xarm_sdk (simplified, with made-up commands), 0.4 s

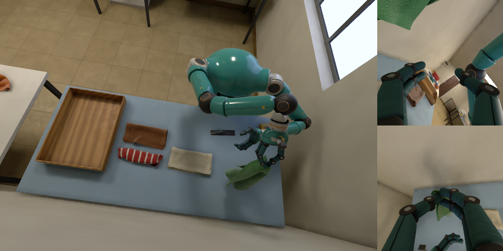R 600 75 486, 70 9 -71, 1 -99 -11, 0, tips 0 -6 143, 12 6 145, -12 6 145. L 457 36 312, 41 -87 28, -60 -2 80, 57, tips 0 38 146, 12 -36 147, -12 -37 147. Base. Camera 757 -272 1117, -38 4 -92, -13 99 10
right.set_servo_cartesian([599.8, 74.6, 485.8, -170.9, -44.2, -5.8])
right.set_gripper_position(0)
right.move_thumb(0.0, -5.8, 143.4)
right.move_index(11.5, 6.4, 145.3)
right.move_middle(-11.5, 6.3, 144.9)
left.set_servo_cartesian([456.6, 35.7, 312.5, 70.7, -31.7, 36.0])
left.set_gripper_position(386)
left.move_thumb(0.0, 37.8, 145.6)
left.move_index(11.5, -36.4, 146.7)
left.move_middle(-11.5, -36.6, 146.6)
base.move(0.0, 0.0, 0.0)

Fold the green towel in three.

right.set_servo_cartesian([599.5, 74.4, 486.1, -170.9, -44.2, -5.9])
right.move_thumb(0.0, 5.8, 137.3)
right.move_index(11.5, -3.3, 140.9)
right.move_middle(-11.5, -3.0, 140.5)
left.set_servo_cartesian([479.4, 47.1, 308.8, 73.4, -18.8, 43.0])
left.set_gripper_position(389)
left.move_thumb(0.0, 38.1, 145.6)
left.move_index(11.5, -36.7, 146.7)
left.move_middle(-11.5, -36.8, 146.7)
base.move(0.0, -0.2, 0.0)
